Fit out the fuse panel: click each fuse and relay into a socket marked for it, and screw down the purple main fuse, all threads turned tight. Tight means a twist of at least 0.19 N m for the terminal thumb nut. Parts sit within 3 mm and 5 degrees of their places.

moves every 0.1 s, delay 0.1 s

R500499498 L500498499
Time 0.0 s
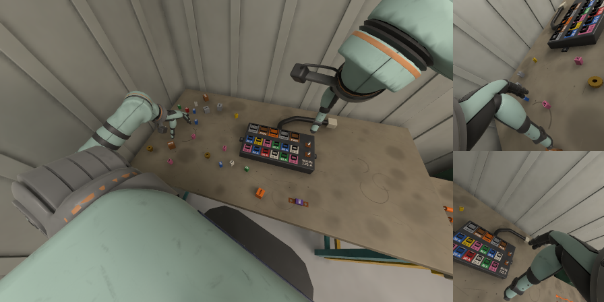C557 R554561315500600500557500582081t513490603i518589604m503590605e601506252 L451616356500600500443500418081t513510603i518411604m503411605e393592282

R506498493500501500500 L508497500500501500500
R515496486500502500500 L520496502500503500500
R526495478500503500500 L531494504500506500500
R534495471500504500500 L541492506500507500500
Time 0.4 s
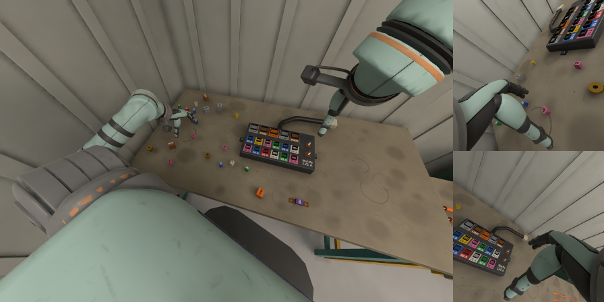C557 R559560311500600500559500581081t513490603i518589604m503590605e604505249 L457616357500600500440500420081t513510603i518411604m503411605e395591286

R538494467500505500500 L547491507501508500500e521503539
R539494465500505500500 L550491507501509500500e526504539
R539493464500506500500 L550491508500509499500e529502539
R539493465499506500500 L550491508500509499500e533502538
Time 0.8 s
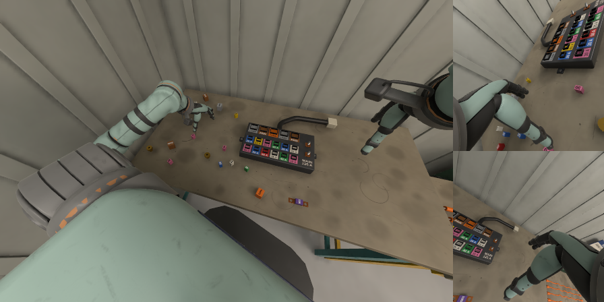C556 R575558297500600501565500576081t513490603i518589604m503590605e614505231 L478613361499600500430500428081t513510603i518411604m503411605e402592303

R539494465499505500500 L550492507500509499500e536502535
R539494465500505500500 L550491508500509499500e539502532
R540493465500506499500 L550490508500509499500e542501529
R540493464499506499500 L551491507500509499500e544501526
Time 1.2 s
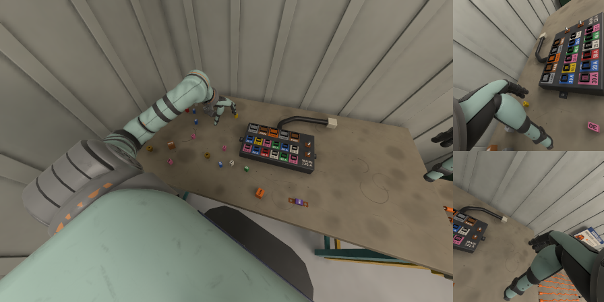C557 R592556282499600501571500571081t513490603i518589604m503590605e621507208 L500609366500600500421499439081t513510603i518411604m503411605e418592319

R539494464499505500500 L551491508501509499500e546499523
R539494466500505500500 L550492508501509499500e547498519
R538493466500506499500 L546492507500508500500e545496515
R538493465499506499500 L542493507500507499500
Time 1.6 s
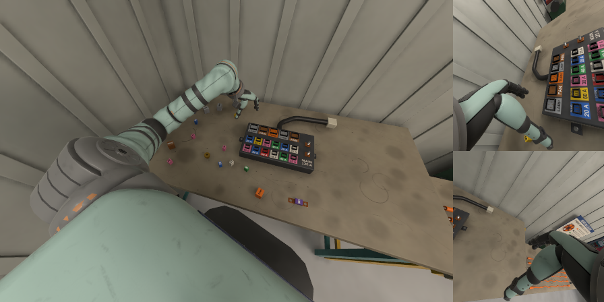C556 R610553267499600501576500565081t513490603i518589604m503590605e619513184 L522606370499600500413499450081t513510603i518411604m503411605e438591330

R538493466499506500500 L534494505501506499500
R538494466500505500500 L525495503501505499500
R537494466500505499500 L515496502500503499500
R537493466499506499500
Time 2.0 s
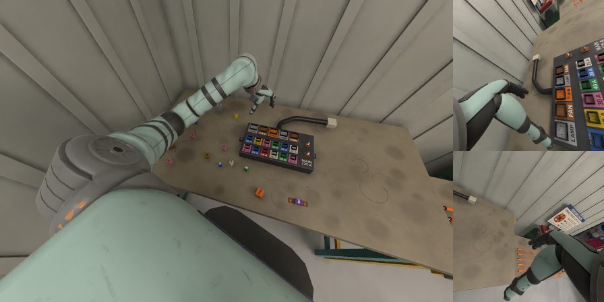C556 R628551252499600501581500558081t513490603i518589604m503590605e613519166 L536604372499600500410500457081t513510603i518411604m503411605e452589335

R535493469499505499500 L500499500
R531494472500505499500
R525495477500504499500
R519495483500503499500e497505495
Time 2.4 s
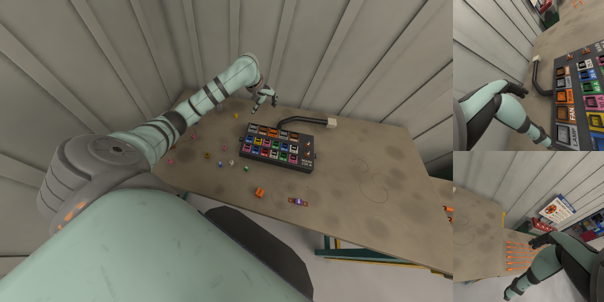C556 R643549239500600501586500552081t513490603i518589604m503590605e607522156 L537604373500600500409500458081t513510603i518411604m503411605e454588335

R511497490
R503498496
hold
hold
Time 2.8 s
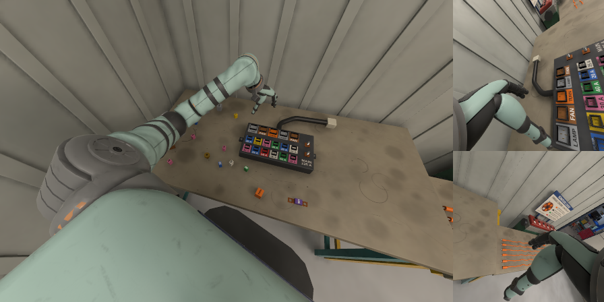C556 R648549235500600501586500550081t513490603i518589604m503590605e606524154 L537605373500600500409500458081t513510603i518411604m503411605e454588335

hold
hold
R498497500 L498498499
R497496500 L497497499
R497497499
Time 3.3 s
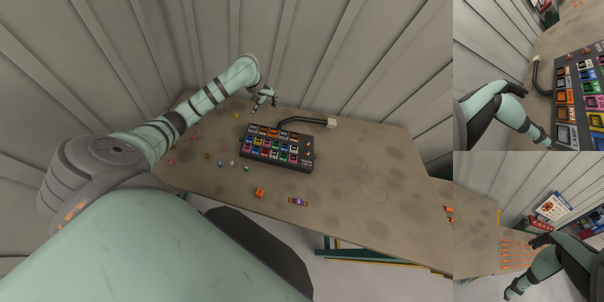C556 R648549235500600500586500550081t513490603i518589604m503590605e606524154 L537604373500600500409500458081t513510603i518411604m503411605e454588335

hold
hold
hold
B493502494
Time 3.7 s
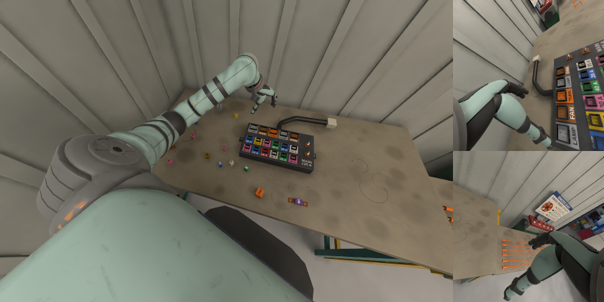C556 R647548235500600500586499550081t513490603i518589604m503590605e606524154 L536604373500600500409500458081t513510603i518411604m503411605e454588335

B479506483
R495497496500500500500 B465511471
R490494492 B455514462
B450516458
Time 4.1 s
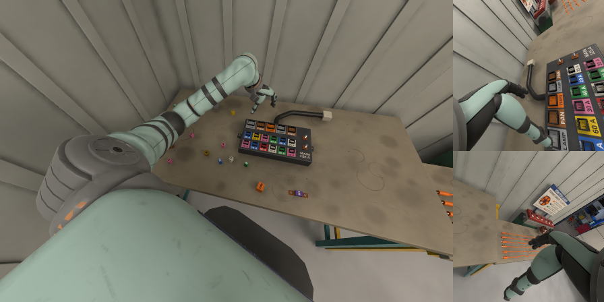C557 R646549234499600500586501550081t513490603i518589604m503590605e606524155 L535605371499600500409499458081t513510603i518411604m503411605e451588333

B450516458
B455514462
B466510471
B480506483
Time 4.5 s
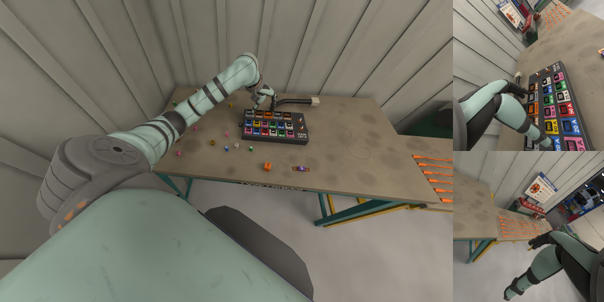C556 R648548236500600501586499550081t513490603i518589604m503590605e610524159 L537603374500600501409500458081t513510603i518411604m503411605e456588338

hold
hold
hold
hold
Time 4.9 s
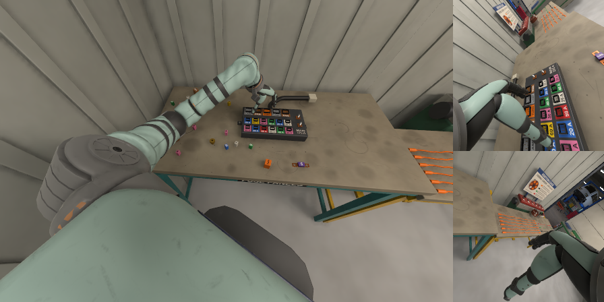C556 R648549236500600500586500550081t513490603i518589604m503590605e606523155 L536605373500600500409500458081t513510603i518411604m503411605e454588335

hold
hold
hold
hold
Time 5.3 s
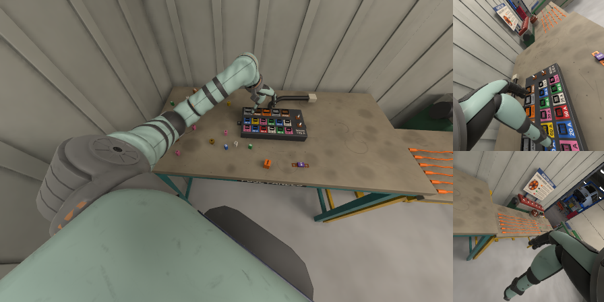C556 R647548235500600500586500550081t513490603i518589604m503590605e606524155 L536604373500600500409500458081t513510603i518411604m503411605e454588335

hold
hold
L489502506500496500500t500496501i500504501m500504500
L478505513500492500500t500490501i500510501m500510500
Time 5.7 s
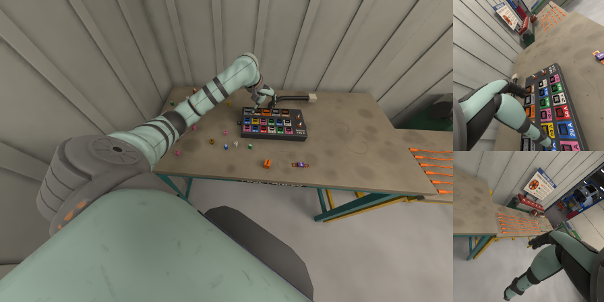C556 R647549235500600500586500550081t513490603i518589604m503590605e606524154 L536605373500600500410500457081t513510603i518411604m503411605e453588335

L470508519500489500500t500489501i500512501m500512500
L464511524500487500500t500487500i500512500m500512500
L462514527500486500500t500489500i500511500m500512500
L461514529501485500500t500496500i500502500m500502500
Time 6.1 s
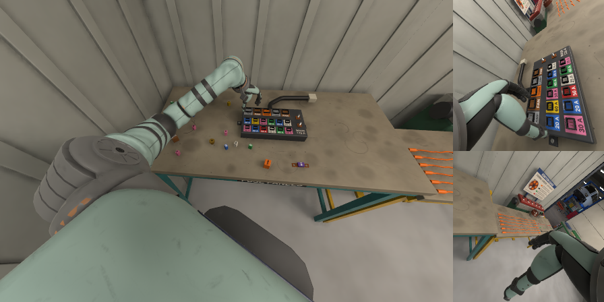C556 R647548235500600500586500550081t513490603i518589604m503590605e606524154 L522609383500600499419500441059t513496605i518426606m503424605e446589334

L460514529501484500500t501477497i500514499m500509499e484505493
L460513528500484500500t500496500i500503500m500504500
L460512528500484500500t501482497i500512498m500508499
L460512528501485501500t499507500i500497500m500500501
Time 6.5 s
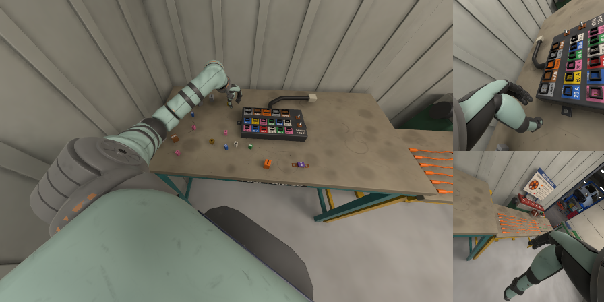C556 R647548235500600500586500550081t513490603i518589604m503590605e606524154 L505616396500600499435500424037t513483604i518435605m503432605e438591331

L460511528501485501500m500499500
L460510528500484500500t499510501
L460511528500484500500
L460511529501485500500
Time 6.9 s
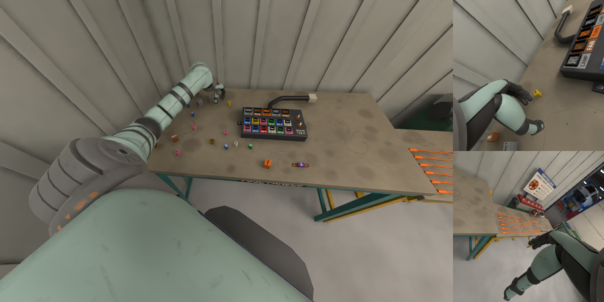C556 R647548235500600500586500550081t513490603i518589604m503590605e606524154 L487622409501600499455499410043t512488604i518433605m503432605e433590330

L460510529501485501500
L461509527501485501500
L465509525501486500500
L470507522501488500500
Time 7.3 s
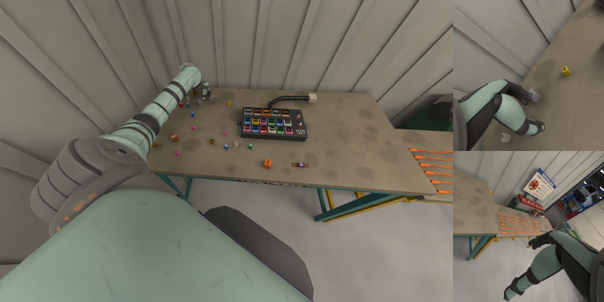C556 R647548235500600500586500550081t513490603i518589604m503590605e606524154 L469627421500600500477500403044t512489604i518433605m503432605e433587331

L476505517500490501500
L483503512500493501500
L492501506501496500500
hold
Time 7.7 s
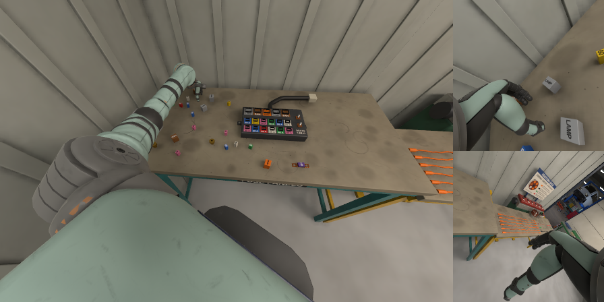C556 R647548235500600500586500550081t513490603i518589604m503590605e606524154 L460630428500600499490499400044t512489604i518433605m503432605e436584335

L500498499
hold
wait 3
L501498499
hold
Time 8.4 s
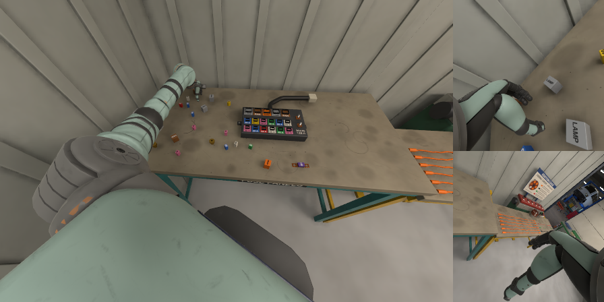C556 R647548235500600500586500550081t513490603i518589604m503590605e606524154 L460630428500600500491500400044t512489604i518433605m503432605e436584335

hold
hold
L502499494500493500500
L504499490500486500500
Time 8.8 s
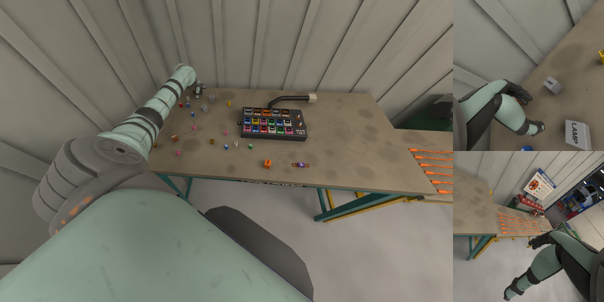C556 R647548235500600500586500550081t513490603i518589604m503590605e606524154 L460630428500600500492500400044t512489604i518433605m503432605e437584335

L504498488500484500500
L505498488500484500500
L505499488500484500500
L505499488500484500500
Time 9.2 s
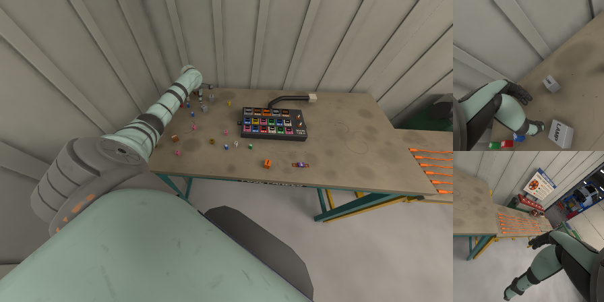C556 R647548235500600500586500550081t513490603i518589604m503590605e606524154 L463630423500600500517500401044t512489604i518433605m503432605e436588332

L504498489500484500500
L504498489500484500500
L505498489500484501500
L505499488500483500500
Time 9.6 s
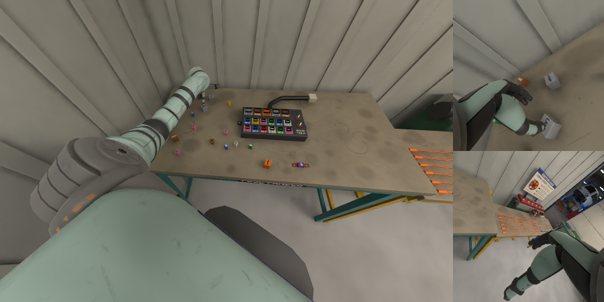C556 R647548235500600500586500550081t513490603i518589604m503590605e606524154 L465630419500600500541500409044t512489604i518433605m503432605e440592330

L505498488500484500500
L504498489499485500500
L502499494499491500500
L500499498500497501500
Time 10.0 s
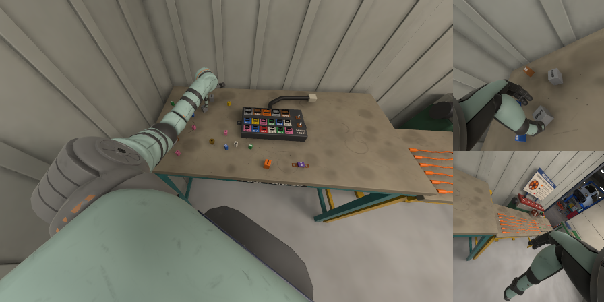C556 R647548235500600500586500550081t513490603i518589604m503590605e606524154 L467629414501600500561500421044t512489604i518433605m503432605e446595329

hold
hold
hold
hold
L499507499t501494500i500505500m500505500
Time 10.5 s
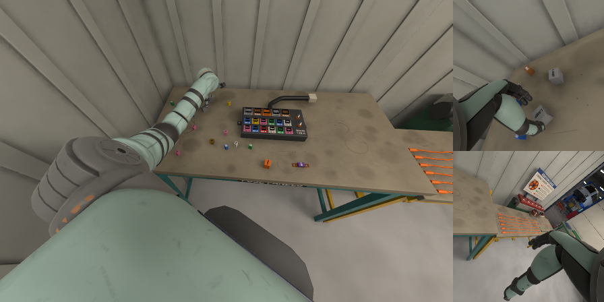C556 R647548235500600500586500550081t513490603i518589604m503590605e606524154 L467629414500600500562500421044t512489604i518433605m503432605e447595329

L499514498500500499500
L499514498i500505500
L498510499t500496500i500505500m500505500
L499505499t500496500i500505500
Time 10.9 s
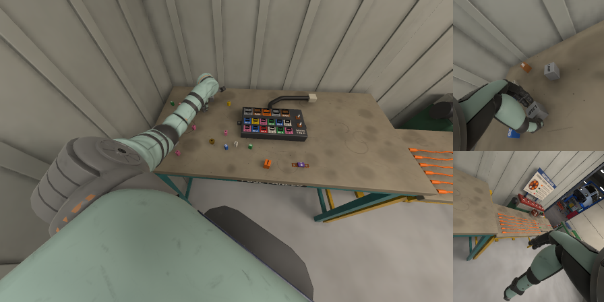C556 R647548235500600500586500550081t513490603i518589604m503590605e606524154 L467635414500600500562500421034t513484604i518438605m504437605e447596328

Lt500496500i500505500m500504500
Lt500496500i500505500m500504500
Lt500496500i500505500m500504500
L499498500t500496500i500506500m500504500
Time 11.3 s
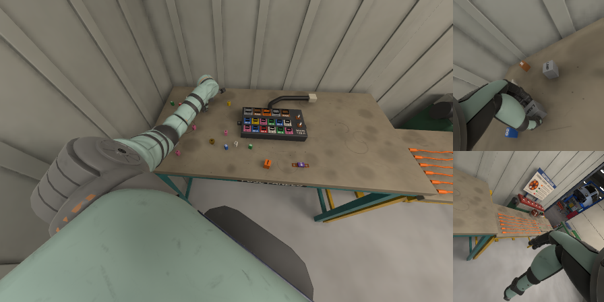C556 R647548235500600500586500550081t513490603i518589604m503590605e606524154 L467636414500600500562500421024t513480604i518444606m504442605e447596328

Lt500501500i500501500m500504500
Lm500505500
Lt500495499i500505499m500501500
Lt501485497i500510497m500502499
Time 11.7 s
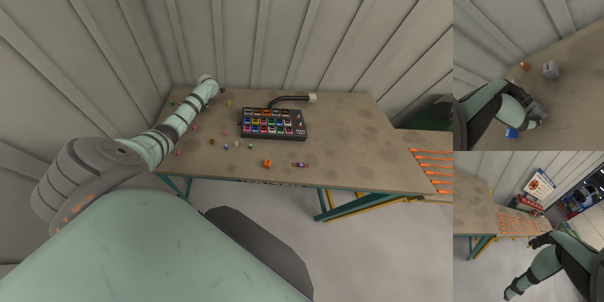C556 R647548235500600500586500550081t513490603i518589604m503590605e606524154 L467636414500600500562500421022t513481605i518446606m504446605e447596328

L499497499t501478494i499514496m500504498
L499490499t502476492i499515494m500506497
L500481499i499516494m500507497
L504470498500503500500
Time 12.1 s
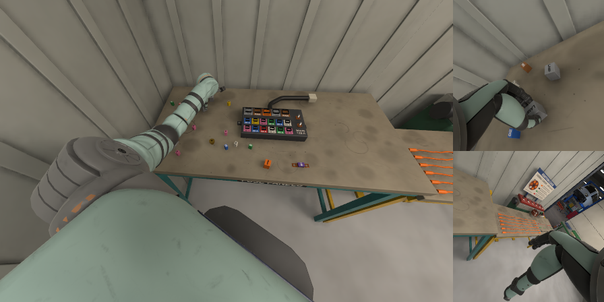C556 R647548235500600500586500550081t513490603i518589604m503590605e606524154 L467633414500600500562500421019t512478604i518447606m503446605e447596328

L510464497500507500500
L525470494500512500500e505496504
L540478491500516500500e510497504
L547484489500517500500e515498503
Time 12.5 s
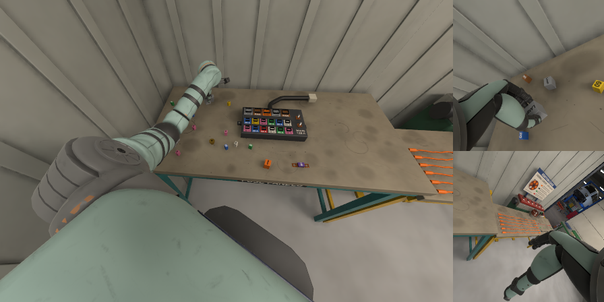C556 R647548235500600500586500550081t513490603i518589604m503590605e606524154 L475620412500600500550500414018t512478604i518447606m503446605e448595329

L549488489500517500500
L550490489499518500500
L549492489499518500500
L549495489500517499500
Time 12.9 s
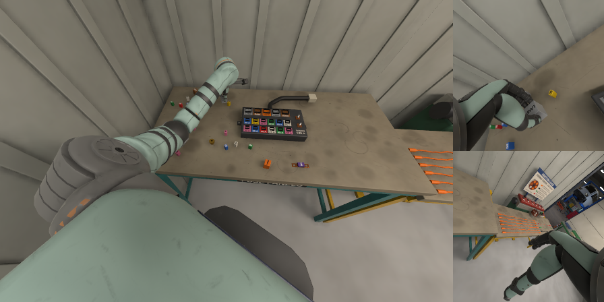C556 R647549235500600500586500550081t513490603i518589604m503590605e606524154 L498616407499600500525500403018t512478604i518447606m503446605e455594331

L548497489500517499500
L544499489500516499500
L538502491500514499500e514494503
L529505493500511499500e510495503
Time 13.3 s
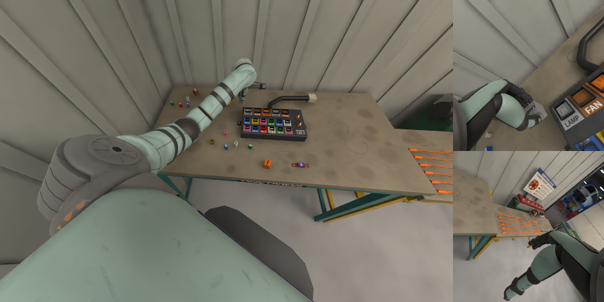C556 R647549235500600500586500550081t513490603i518589604m503590605e606524154 L519616403500600500500500400018t512478604i518447606m503446605e464593331

L518507495500507500500
L508504498500504499500
hold
hold
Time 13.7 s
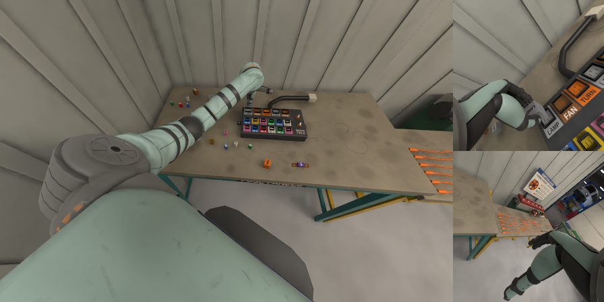C556 R647549235500600500586500550081t513490603i518589604m503590605e606524154 L526618401500600500490500400018t512478604i518447606m503446605e467591332

hold
Lt504477492
hold
hold
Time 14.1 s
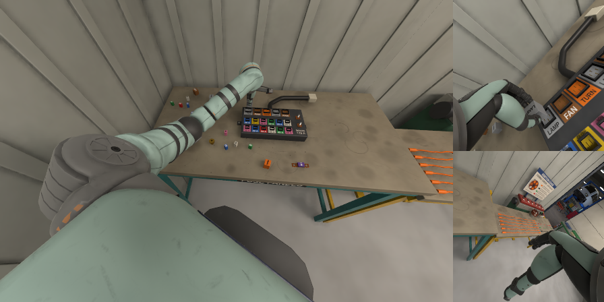C556 R647548235500600500586500550081t513490603i518589604m503590605e606524154 L526618401500600500490500400019t513478605i518447606m503446605e467591332

L498499500
hold
L498499499
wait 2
L498504500501498500500
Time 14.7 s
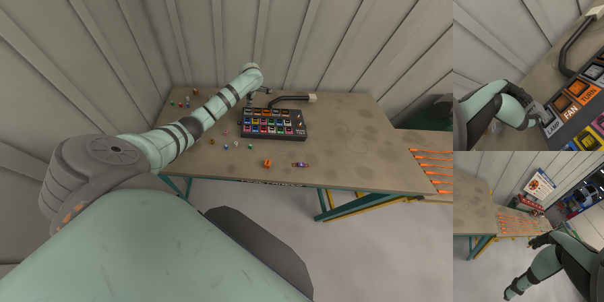C556 R647548235500600500586500550081t513490603i518589604m503590605e606524154 L526618401500600500490500400019t513478605i518447606m503446605e467591332

L498509500501497500500
L498509499501498499500
L498507499
L499506500
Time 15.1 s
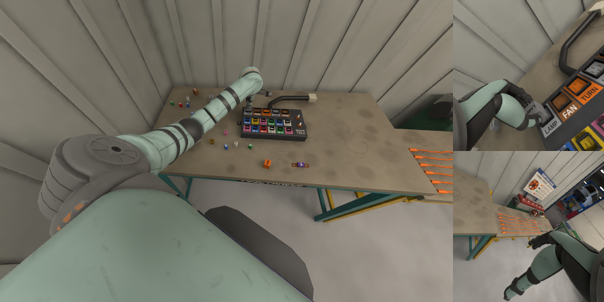C556 R647549235500600500586500550081t513490603i518589604m503590605e606524154 L525622401501600501493501400019t513478605i518447606m503446605e467593331

L499505500
L499505499
L498505499
hold
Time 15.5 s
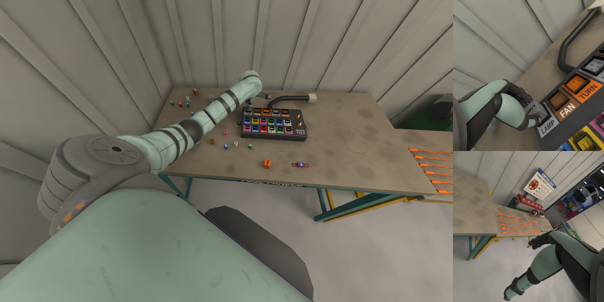C556 R647548235500600500586500550081t513490603i518589604m503590605e606524154 L526624402501600501493501400018t513478604i518447606m503446605e467593330

hold
hold
Lt504467485i498525489m501511496
L498503500t506456474i498532482m501516493
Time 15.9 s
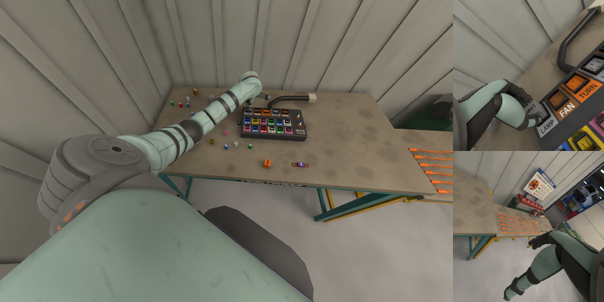C556 R647549236500600500586500550081t513490603i518589604m503590605e606524155 L526625402501600501493501400018t513477604i518447606m503446605e467593331

L498507500t506456472i498533481
L498511499t507455472
L498514500
L497516500
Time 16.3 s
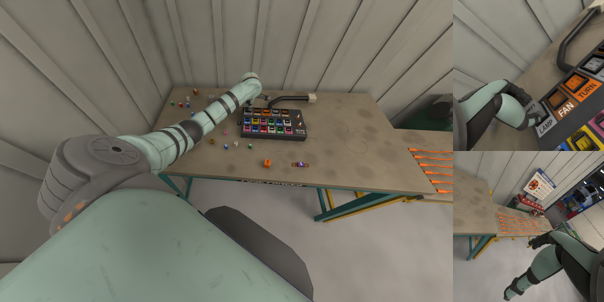C556 R647549236500600500586500550081t513490603i518589604m503590605e606524155 L526626402502600502493502400017t513476604i518447606m504446605e467594331

hold
L498511500
L498505500
L498500500
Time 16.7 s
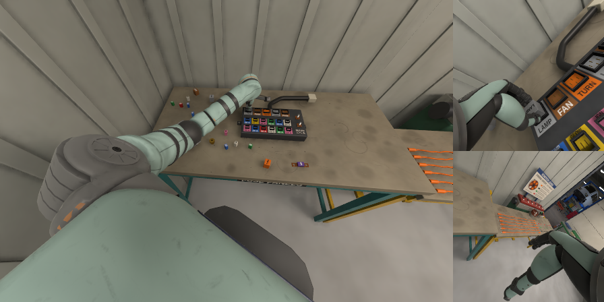C556 R647549236500600500586500550081t513490603i518589604m503590605e606524156 L526626403502600502493502400017t513476604i518447606m504446605e467594331

L498499500
hold
hold
Lt504464482i499526488m500512495
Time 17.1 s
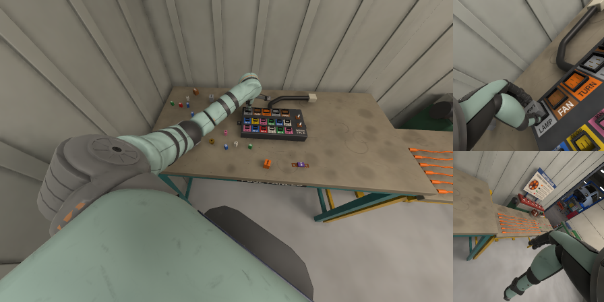C556 R647548235500600500586500550081t513490603i518589604m503590605e606524155 L525626402501600501493501400017t513477604i518447606m504446605e466594330

Lt501486496i500509497m500504498
L498499500t500501500i500499500m500499500
Lt500501500i500499500
Lt500501500i500499500m500499500
Lt500501500i500498500m500498500
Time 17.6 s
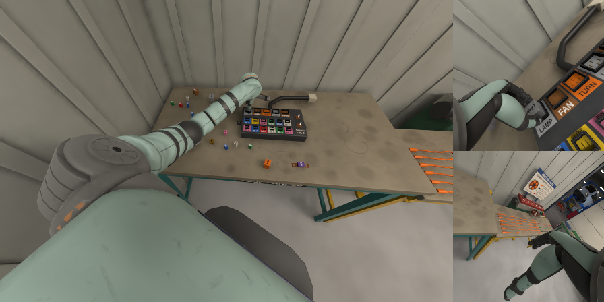C556 R647548235500600500586500550081t513490603i518589604m503590605e606524154 L525626402501600501493501400022t513479605i518445606m504444605e466594330

Lt500505500i500495500m500494500
Lt500510499i500490499m500489500
Lt499511499i500489499m500489500
Lt499506500m499493500
Li500496500
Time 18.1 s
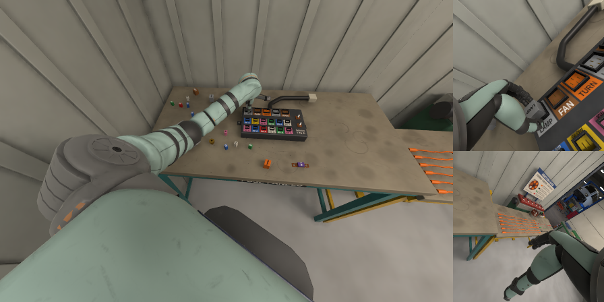C556 R647548235500600500586500550081t513490603i518589604m503590605e606524154 L525626402501600501493501400040t513488604i518436605m504435605e466594330

hold
L499497499t500499500
L498487499
L495478498500499500500
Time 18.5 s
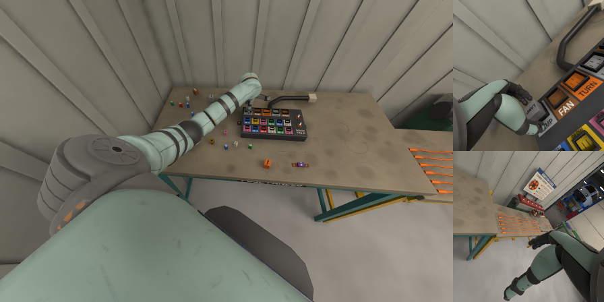C556 R647548235500600500586500550081t513490603i518589604m503590605e606524154 L525626401501600501493501400045t513490604i518432605m503432605e466594330

L483477493500496500500
L470480487500493500500e482509495
L460488483499491500500
L455496481499490501500
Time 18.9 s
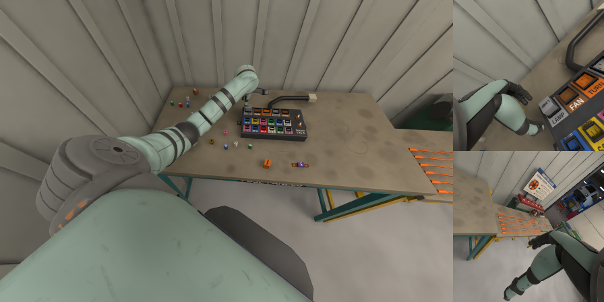C556 R647549235500600500586500550081t513490603i518589604m503590605e606524154 L518617398501600501499501400045t513489604i518432605m503432605e462596329

L453501481500490501500
L453504481500490501500
L454506481499490501500
L454508481499490501500e473515478
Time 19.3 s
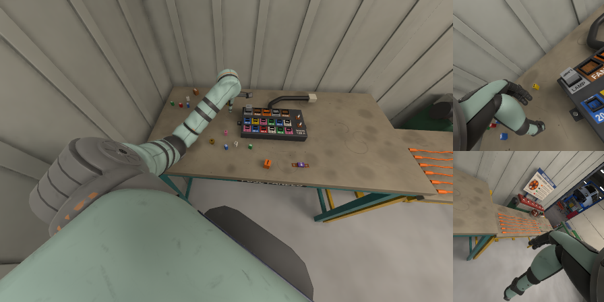C556 R647549235500600500586500550081t513490603i518589604m503590605e606524154 L499617390501600501514501401045t513489604i518432605m503432605e451604321

L454509480499490501500e472513477
L454508480499490500500
L454508481499490500500
L454509481499490501500
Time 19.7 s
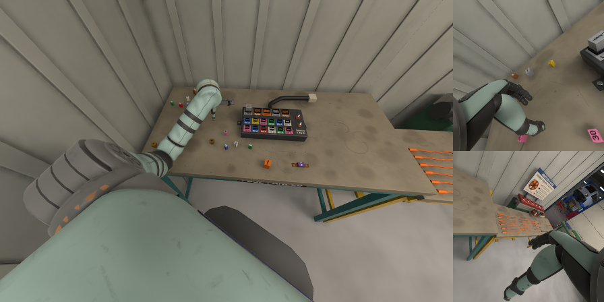C556 R647548235500600500586500550081t513490603i518589604m503590605e606524155 L479621382501600501529501404045t513489604i518432605m503432605e439610310

L455509480500490501500e474506473
L455508480500491501500e472503473
L454508481499491500500e475502472
L456508482499490500500e477501473
